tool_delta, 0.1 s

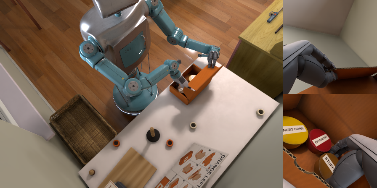R 150 1204 594, -2 100 -2, 70 0 -72, 69, tips 15 5 124, 22 89 125, 4 88 125. L 296 1006 636, -28 0 -96, 0 100 0, 0, tips 14 -40 123, 21 -51 125, 2 -56 126. Base. Camera 2021, -10 90 43, 99 11 0

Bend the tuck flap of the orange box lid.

R499498513503499500501t500501500i501501500m500503501 L507486493485500475500t509470484i499519490m504517491 B500500500
